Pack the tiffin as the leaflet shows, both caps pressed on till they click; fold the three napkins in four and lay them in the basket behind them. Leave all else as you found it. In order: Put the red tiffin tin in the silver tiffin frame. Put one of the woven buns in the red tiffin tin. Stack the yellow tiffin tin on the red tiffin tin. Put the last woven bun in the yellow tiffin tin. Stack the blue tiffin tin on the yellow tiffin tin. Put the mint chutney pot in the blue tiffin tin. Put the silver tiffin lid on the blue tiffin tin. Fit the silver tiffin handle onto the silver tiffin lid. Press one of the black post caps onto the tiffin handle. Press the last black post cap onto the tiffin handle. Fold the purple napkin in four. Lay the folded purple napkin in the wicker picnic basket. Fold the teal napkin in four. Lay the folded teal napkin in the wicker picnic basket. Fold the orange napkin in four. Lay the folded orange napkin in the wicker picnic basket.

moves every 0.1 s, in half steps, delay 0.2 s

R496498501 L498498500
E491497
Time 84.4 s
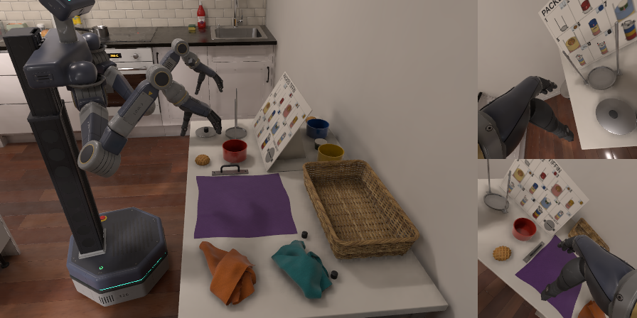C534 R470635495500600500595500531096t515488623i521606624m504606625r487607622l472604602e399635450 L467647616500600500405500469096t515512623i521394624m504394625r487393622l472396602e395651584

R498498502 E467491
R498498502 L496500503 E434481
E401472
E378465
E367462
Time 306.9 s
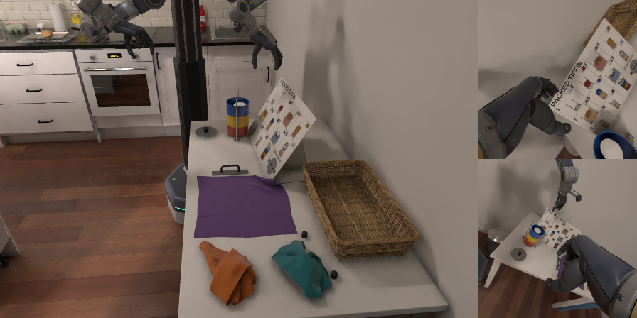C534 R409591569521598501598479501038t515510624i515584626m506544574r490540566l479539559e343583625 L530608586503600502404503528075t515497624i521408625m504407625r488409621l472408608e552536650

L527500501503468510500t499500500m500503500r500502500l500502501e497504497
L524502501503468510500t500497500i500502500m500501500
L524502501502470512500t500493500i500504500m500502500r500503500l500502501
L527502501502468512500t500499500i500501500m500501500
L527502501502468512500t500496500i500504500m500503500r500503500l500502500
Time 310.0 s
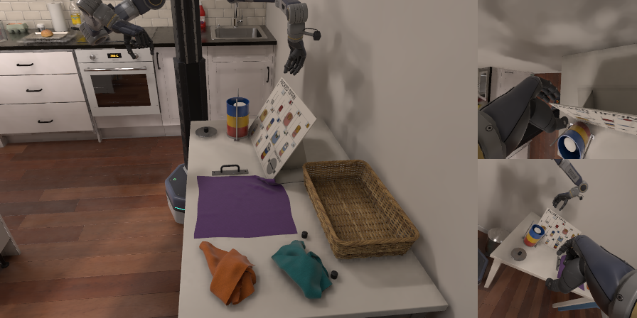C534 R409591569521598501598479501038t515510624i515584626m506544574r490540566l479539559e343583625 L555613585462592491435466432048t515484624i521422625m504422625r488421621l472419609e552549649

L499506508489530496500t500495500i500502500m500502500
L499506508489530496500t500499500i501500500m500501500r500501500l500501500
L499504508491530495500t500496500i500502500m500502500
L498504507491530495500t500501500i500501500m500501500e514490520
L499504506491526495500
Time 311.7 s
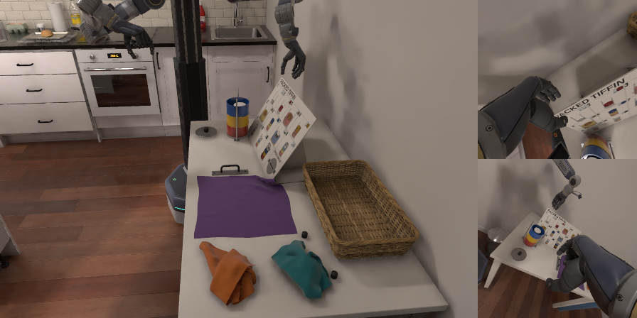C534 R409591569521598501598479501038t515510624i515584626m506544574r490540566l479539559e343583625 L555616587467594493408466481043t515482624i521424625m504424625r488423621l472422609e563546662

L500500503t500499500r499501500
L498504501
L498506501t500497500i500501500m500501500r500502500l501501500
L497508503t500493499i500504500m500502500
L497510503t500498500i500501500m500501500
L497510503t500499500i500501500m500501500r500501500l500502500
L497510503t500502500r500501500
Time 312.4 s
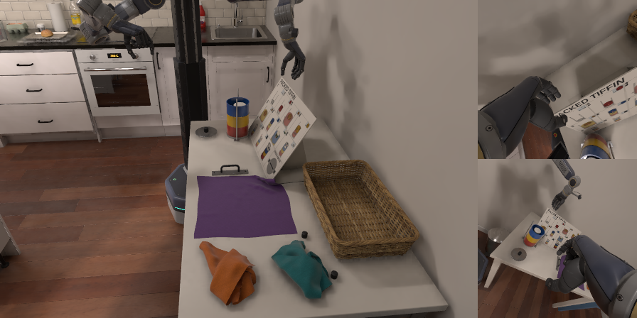C534 R409591569521598501598479501038t515510624i515584626m506544574r490540566l479539559e343583625 L555617587467594493408466481039t515479624i521426625m504425625r488425621l473422609e562547662

L497510503
L497510503
L497510503t500499500r500502500l500502500
L497510503t500495500i500503500m500501500
L497510503t500501500i500501500l500501500
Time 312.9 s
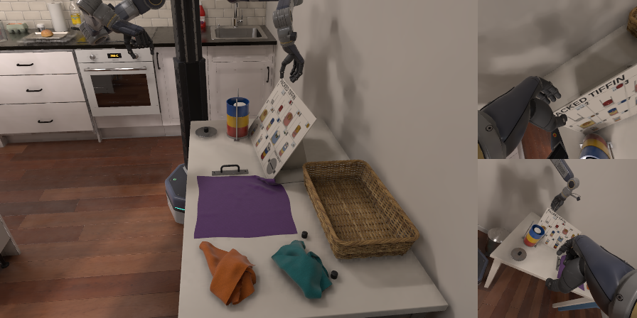C534 R409591569521598501598479501038t515510624i515584626m506544574r490540566l479539559e343583625 L554620587467594493408466481038t515479624i521426625m504426625r488426621l473424609e562549661

L496510501t500496500i500503500m500502500
L496510501t500501500i500499500m499500500r500501500l500501500
L497508503t500496500i500502500m500501500
L497508503t500501500i500501500m500501500
L497510503i500501500
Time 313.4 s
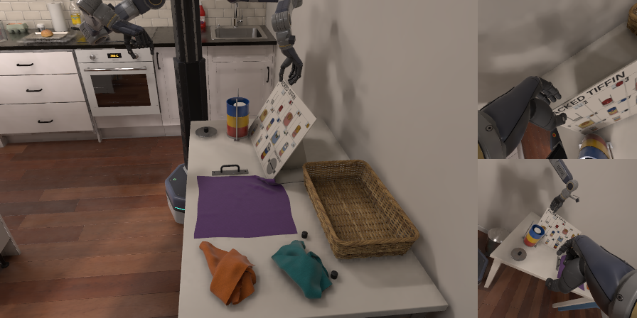C534 R409591569521598501598479501038t515510624i515584626m506544574r490540566l479539559e343583625 L552624586467594493408466481033t515476624i521429625m504428625r488428621l472426609e562551660

L497508503m500501500
L497506503
hold
hold
hold
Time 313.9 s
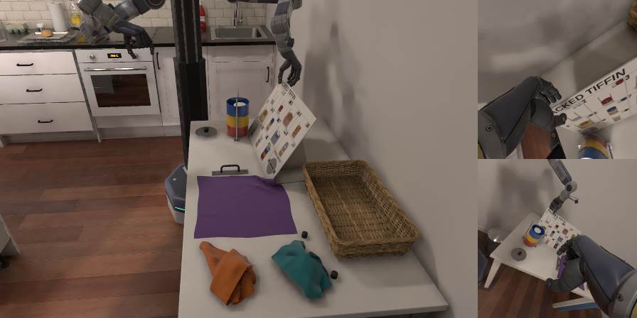C534 R409591569521598501598479501038t515510624i515584626m506544574r490540566l479539559e343583625 L552626586467594493408466481033t515477624i521430625m504429625r488429621l472427609e561552660

Lt500496500i500505500m500505500r500505500l500505500
hold
Lt500496500i500505500m500505500r500505500l500505500
Lt500497500i500505500m500505500r500505500l500505500
Lt500497500i500505500m500505500r500505500l500505500
Lt500497500i500505500m500505500r500505500l500506500
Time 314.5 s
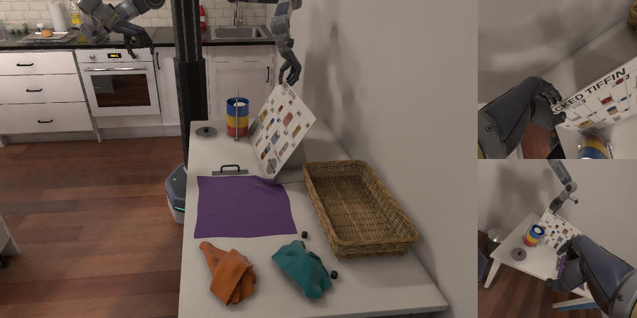C534 R409591569521598501598479501038t515510624i515584626m506544574r490540566l479539559e343583625 L552626586467594493408466481023t515473624i521435625m504434625r488434621l472432609e561552660

Lt500496500i500505500m500505500r500505500l500506500
Lt500496500i500505500m500505500r500505500l500506500
Lt500496500i500505500m500505500r500505500l500506500
Lt500496500i500505500m500505500r500505500l501506500
Lt500496500i500506500m500505500r500505500l501505500
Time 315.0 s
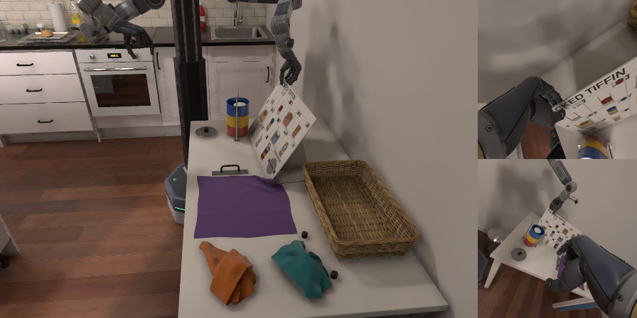C534 R409591569521598501598479501038t515510624i515584626m506544574r490540566l479539559e343583625 L552626586467594493408466481010t515468624i521443626m504442625r488442622l472441609e561552660

Lt500496500m500505500r500505500
Lt500496500l500500499
Lt500498499i500503499m500501499r500501500l500501500
Lt501490497i500506498m500502498r500502499
Lt502483493i499509496m500504497r500503499
Lt502480492i499511495m500505497r500503498l500502499
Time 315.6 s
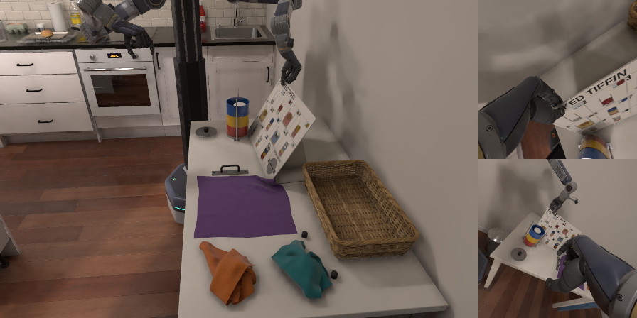C534 R409591569521598501598479501038t515510624i515584626m506544574r490540566l479539559e343583625 L552626586467594493408466481001t515464625i521449626m504448626r488447622l472446609e561552660

Lm500506498r501504498
Lt502482493
Lm501505498r501503499l501501500
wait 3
L501498504
L501498507
L502498512500500500500
L504498515
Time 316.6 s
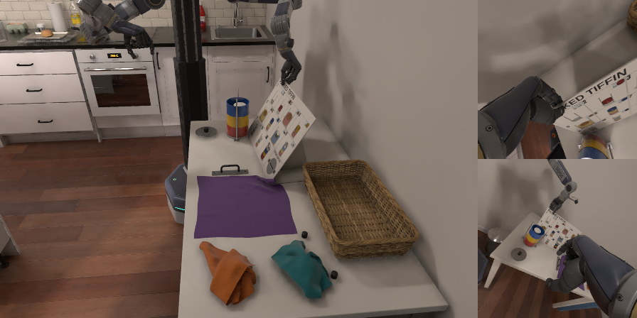C534 R409591569521598501598479501038t515510624i515584626m506544574r490540566l479539559e343583625 L552626586467594493408466482000t516462624i522450625m504449625r488448622l473448609e561552660

L504498515
L504498515500500500500e505492509
L503498516500502500500
L503498513
L503498513
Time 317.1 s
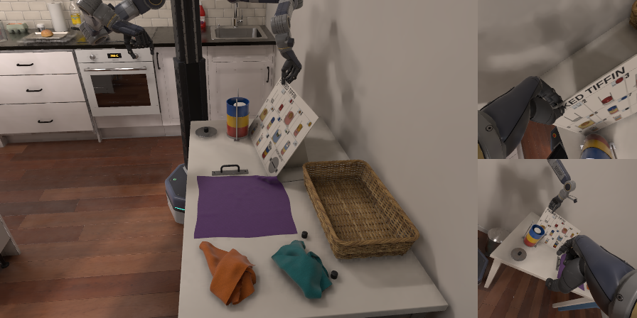C534 R409591569521598501598479501038t515510624i515584626m506544574r490540566l479539559e343583625 L552626589466594493408466482000t516462624i522449625m504449625r488448622l473448609e563552663

L504498515
L504496515500502500500
L503496513
L503498513
L503498513
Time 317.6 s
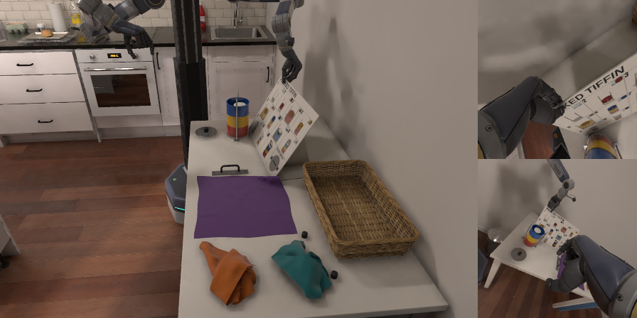C534 R409591569521598501598479501038t515510624i515584626m506544574r490540566l479539559e343583625 L553626592466594494408466483000t516462624i522449625m504449625r488448622l473448609e565551665

L503498516
L503498516500502500500
L504498515
L503498513
L503498513
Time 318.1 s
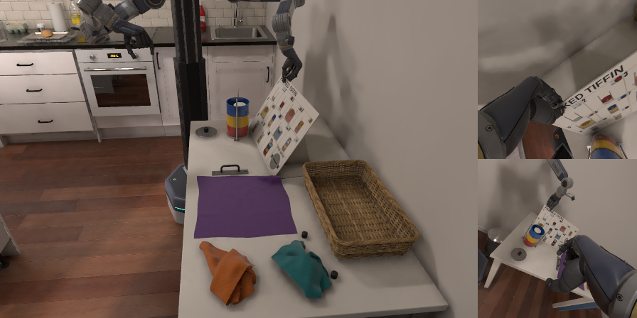C534 R409591569521598501598479501038t515510624i515584626m506544574r490540566l479539559e343583625 L554626595466594494407466484000t516462624i522449625m504449625r488448622l473448609e566551668

L503496513
L503496513500502500500
L501498514
L503498516
L504498515
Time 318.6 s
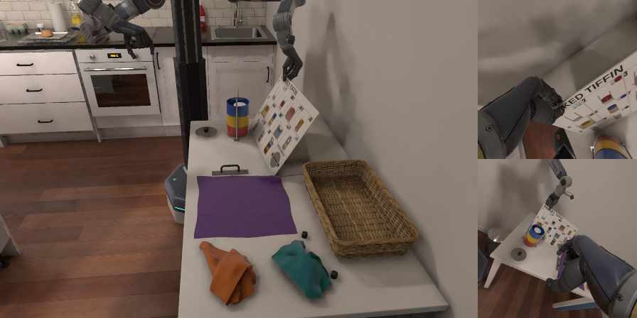C534 R409591569521598501598479501038t515510624i515584626m506544574r490540566l479539559e343583625 L555626598466594494407466485000t516462624i522449625m504449625r488449622l473448609e567551671

L503498513500502500500
L503498513
L503498513
L501498514e502494506
L501498514500502500500e502494506
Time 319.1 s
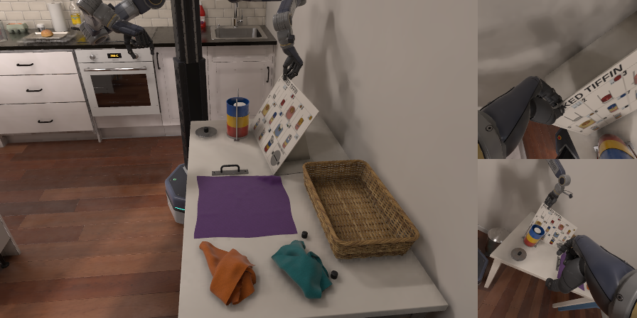C534 R409591569521598501598479501038t515510624i515584626m506544574r490540566l479539559e343583625 L555626601466594495407466486000t516462624i522449625m504449625r488449622l473448609e568551674

L503496513e503494510
L503498513
L502498512
L502498509
hold
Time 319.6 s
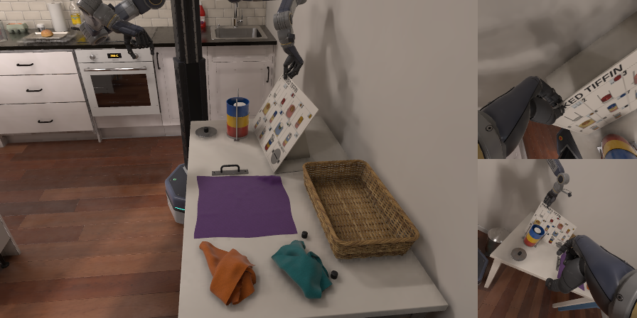C534 R409591569521598501598479501038t515510624i515584626m506544574r490540566l479539559e343583625 L556626604466594495407466487000t516462624i522449625m504449625r488449621l473448609e569549677

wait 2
Lt500491497i499506498m500503499
Lt500501500i500501500m500501500r500499500
Lt500502500i500499500m500498500r500498500l500498500
Lt500502500i500497500m500497500r500497500l500497500
Lt500503500i500494501m500496500r500496500l500495500
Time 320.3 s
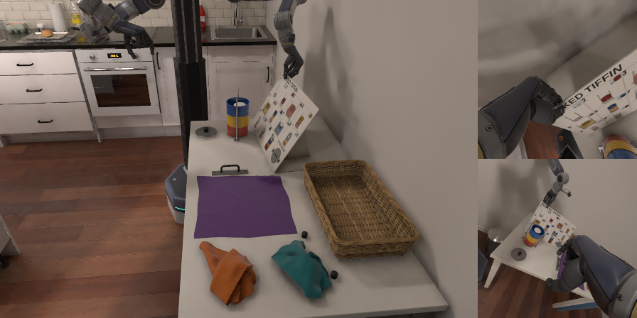C534 R409591569521598501598479501038t515510624i515584626m506544574r490540566l479539559e343583625 L556626605466594495407466487000t516463624i522448626m504449626r488449622l473448609e570549677

Lt500507500i500489500m500490500r500491500l499489500
Lt500515500i500483500m500488499r500486500l500483500
Lt499511500m500487499r500489500
Li499492499m500490500r500489500l500490500
Ll500495500
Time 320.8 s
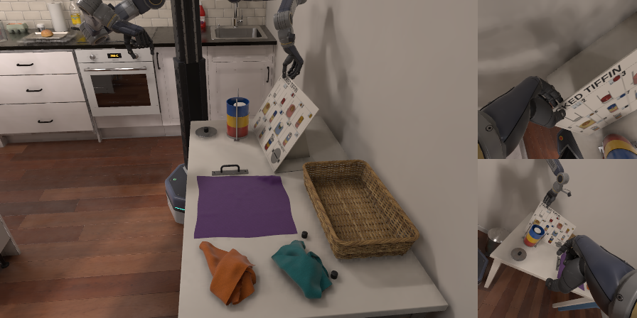C534 R409591569521598501598479501038t515510624i515584626m506544574r490540566l479539559e343583625 L556626605466594495407466487019t516471624i522437626m504439625r488438621l473436609e570549677

hold
Li500499500
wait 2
L501494502m500499500
L503488503t500501500i500499500m500498500r500499500l500498500
L508478504
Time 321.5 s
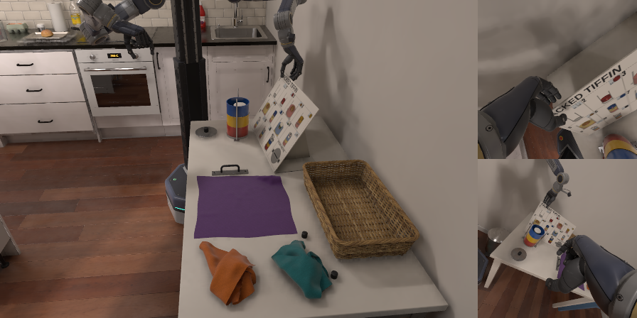C534 R409591569521598501598479501038t515510624i515584626m506544574r490540566l479539559e343583625 L556626605466594495407466487035t515478624i521428625m504429625r488428621l473426609e570549677

L512468506t500503500i500498500m500498500r500498500l500498500
L515460506i500498500
L515458506i500497500m500498500r500498500l499498500
L514460504i500498500e499474506
L511466504t500501500m500498500r500498500
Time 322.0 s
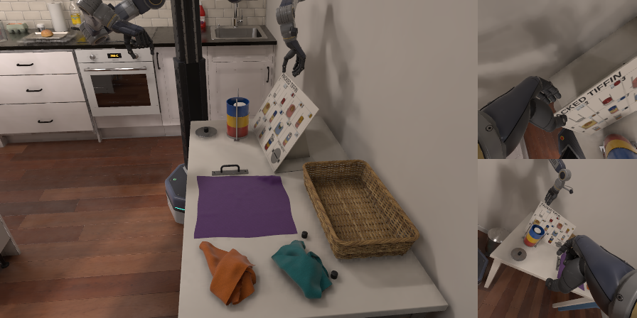C534 R409591569521598501598479501038t515510624i515584626m506544574r490540566l479539559e343583625 L559619605466594495407466487039t515480624i521426625m504426625r488426621l473424609e570546679

L508476504m500499500l500499500
L505486503
L503492503
hold
hold
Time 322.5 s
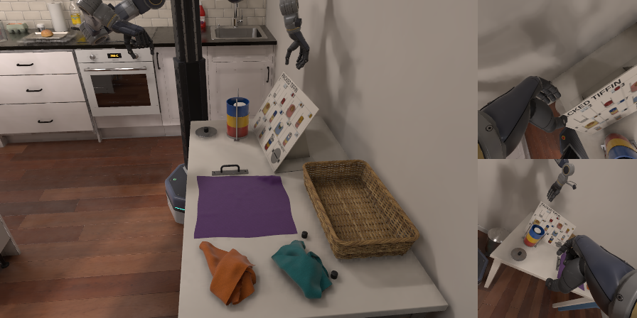C534 R409591569521598501598479501038t515510624i515584626m506544574r490540566l479539559e343583625 L561612606466594495407466487042t515481624i521425625m504424625r488424621l472422609e570542681

hold
R507504505 L498500504499504498500
R513512507 L495498507499508498500
R524526514500500503500t500505500i500495500m500500499r500500499l500500499 L490496510499510496500
R536540519499502506500t500501501i500498500m500500501r500500501l500500501 L486496514498514494500
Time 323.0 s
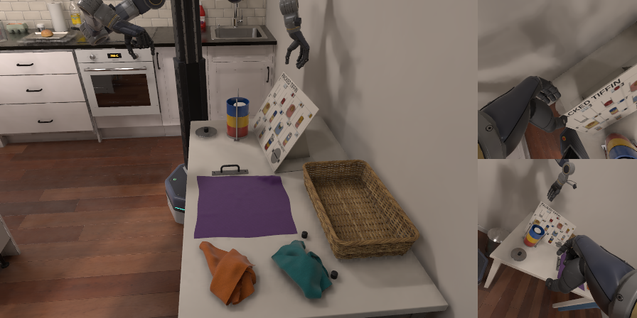C534 R410592570521598501598479501038t515510624i515584626m506544574r490540566l479539559e343583625 L561611606467594495407466489042t515481624i521424625m504424625r488423621l472422609e570542681

R546550522499502506500t500505500i500496500m500500499r499500500l501500500 L483496517498520494500
R551554525498502504500t500499500i500501500m500500501r500500501l500500501e515528509 L481494518497524493500
R554558526498502504500e515526509 L481494518497524493500
R551558525499502506500t500499500i500501500 L480496519497524493500
R551558525499502506500 L481494518497524493500
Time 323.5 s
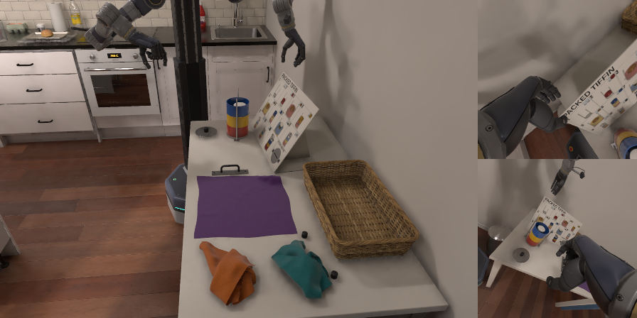C534 R421605575516599500599484500034t515513624i515581626m506544574r490540566l479539560e346590627 L557610609472596499404472506042t515481624i521424625m504424625r488423621l472422609e571540685

R554558526499502506500i500499500 L481494518497524493500
R554558526t500505500i500495500m500500499r500500499l501500499 L480494519498524491500
R553558524498502504500t500501500i500498500m500500499l501500500e521524501 L478496518498524491500
R553558524499502506500t500505500i500496500l500500499 L478496518497522493500
R553558527499502506500t500499500i500501500m500500501l500501500 L480494519497522493500
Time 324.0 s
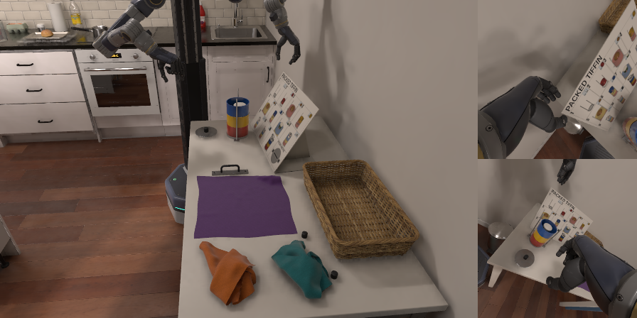C534 R436621581512599500599488498031t515515624i515579626m506544574r490540566l479539560e352598629 L552609614480598502406480528042t515482624i521424625m504424625r488423621l472422609e572538690

R551558525499502506500m500500501 L481494518497524493500
R551558525498502504500t500499500i500501500r500500501 L480494519497524493500e505514522
R550560524498502504500 L480494519497524493500e504516520
R549562522499502506500i500499500l500499500 L480494519497524493500
R544566519 L478494518497524493500
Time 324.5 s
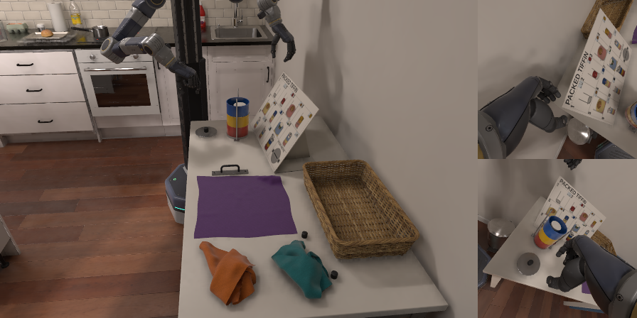C534 R450638587506600500600494496031t515515624i515579626m506544575r490540566l479540559e359605629 L547608619488599502414488549042t515482624i521424625m504424625r488423621l472422609e572538695

R537570514 L478496518497524493500
R529574510 L478496518498524491500
R522576508 L478494518498524491500
R517570505e519514505 L481494518497520493500
R515560503498500501500 L484496515498516494500e504510520
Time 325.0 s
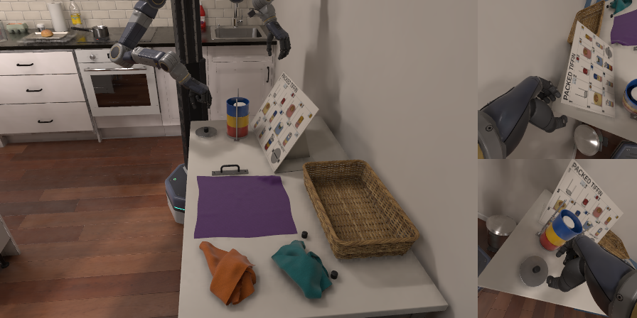C534 R461657591504600500600496496030t515515624i515578626m506544575r490540566l479539559e367611630 L542607623496600502427496568042t515482624i521424625m504424625r488423621l472422609e572537701

R510542502 L488498510497512497500e502522512
R505524503 L492498506499508498500e502522509
R501510502
L497498503
hold
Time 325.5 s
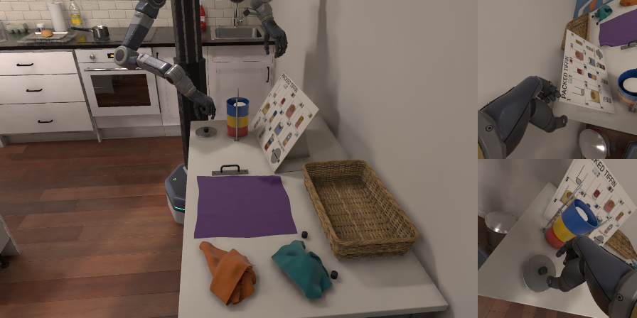C534 R464670591503600500600497496030t515515624i515578626m506544575r490540566l479539559e371614631 L539606625500600500436500576042t515482624i521424625m504424625r488423621l472422609e573540705

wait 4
R497498500
hold
hold
hold
R497502503t500501500
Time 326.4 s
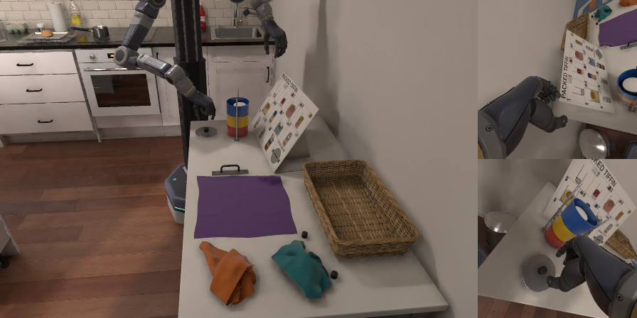C534 R464670591503600500600497496030t515515624i515578626m506544575r490540566l479539559e371614631 L539606626500600500436500576042t515482624i521424625m504424625r488423621l472422609e573540705

R500506503i500499500
R500512503t500505499i500494499m500500499r500500499l500501499
R498516501t500503500i500497500m500500499l501500500
R497520503t500504500i500496500
R500522503t500501500i500500501m500500501l500500501
R500524503t500503500i500496500m499500500
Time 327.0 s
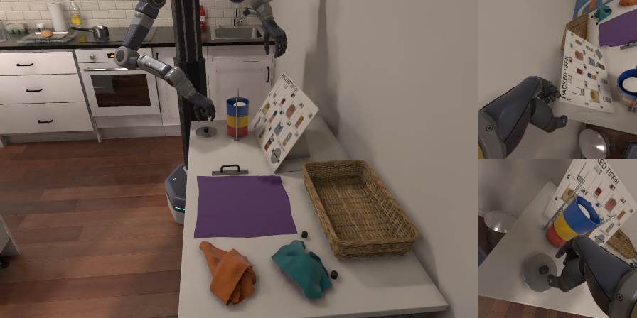C534 R464672591503600500600497496025t515519624i515574625m506544574r490540566l479539559e372614632 L539606626500600500436500576042t515482624i521424625m504424625r488423621l472422609e573540705

R498524501502502499500t500499500i500499499m500500501
R498524501t500501500i500499499
R497524503t500499500i500499500
R498522504t500504500i500495500m500500499l501500499
R498518501t500502500i500499500m500500499l501500500
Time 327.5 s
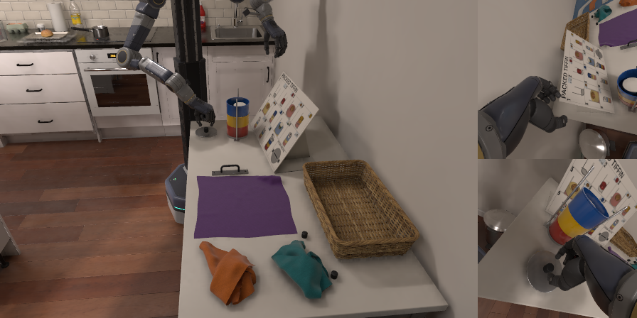C534 R464679591504600500600496495023t515520624i515572625m506543574r490540566l478539560e374616633 L539606626500600500436500576042t515482624i521424625m504424625r488423621l472422609e573540705

R498512501t500504500i500497500l500500499
R498506501t500500501i500502500m500500501r500500501l500500501
R498504501t500499500l500500501
Rt500499500l500500501
hold
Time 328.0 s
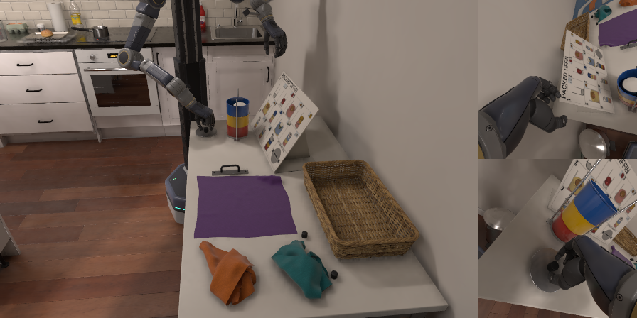C534 R464684591504600500600496495018t515523624i515569625m506543574r490540566l479539559e375616633 L539606626500600500436500576042t515482624i521424625m504424625r488423621l472422609e573540705

R498498501l500500499
Rt500504500i499497500
Rt500505500i499496500
Rt500505500i500496500
Rt500504500i500495500
Rt500504500i500495500
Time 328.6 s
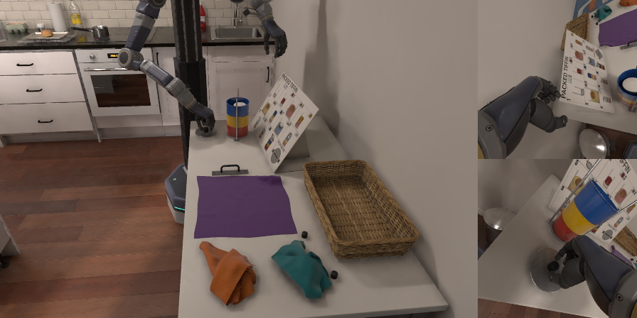C534 R464684591504600500600496495015t515526624i515568625m506543575r490540566l479539559e375616633 L539606626500600500436500576042t515482624i521424625m504424625r488423621l472422609e573540705

Rt500504500
Rt500504500i501495500
Rt500500499i500499500
Rt500505498i501494498m500500499r500500499
Rt501511497i502490497m500500497r500500497l501500497
Rt501515496i502487496
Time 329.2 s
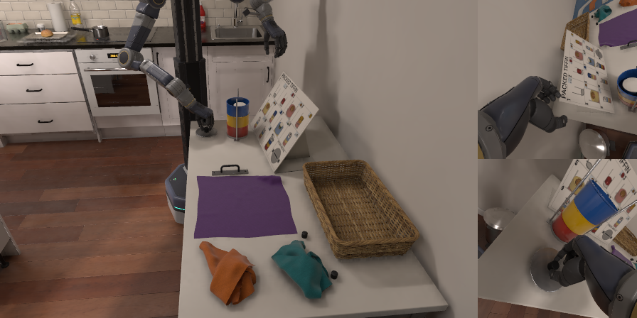C534 R464684591504600500600496495009t515529624i515564626m506543575r490540566l479539559e375616633 L539606626500600500436500576042t515482624i521424625m504424625r488423621l472422609e573540705

Rm500500497r500500497
Ri501487496m500500497r500500497l501500497
Rm500500497r500500497
Ri502487496m500500497r500500497
Rm500500497r500500497l500500498
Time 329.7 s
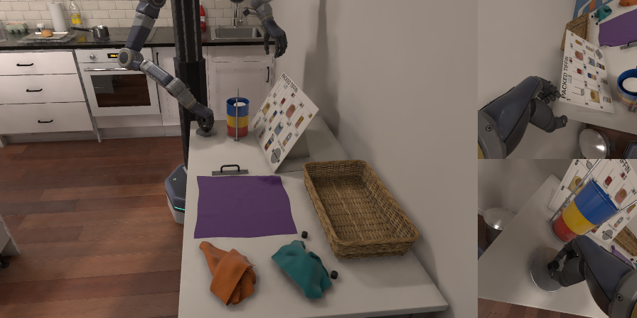C534 R464684591504600500600496495007t515531624i515562625m507544570r491540562l479539555e375616633 L539606626500600500436500576042t515482624i521424625m504424625r488423621l472422609e573540705

hold
R498498501m500500497r499501498l500501498
R498490501
R498480501t502513496m500500497r500501498l500501499
R500464503
R500448503
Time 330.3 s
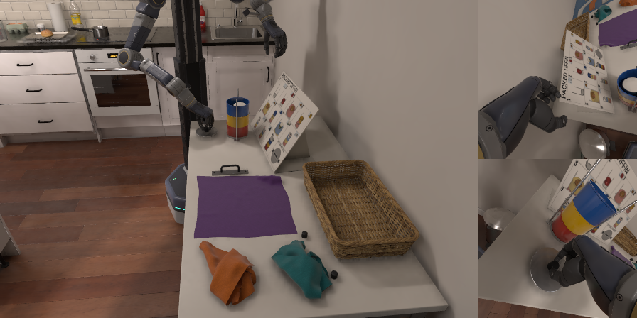C534 R464683591504600500600496495007t515531624i515562625m507544565r490540558l479540552e375616633 L539606626500600500436500576042t515482624i521424625m504424625r488423621l472422609e573540705

R501434502m500501499r499501499l500501499
R500428500
R501424502
R501424502r500502499
R504426502
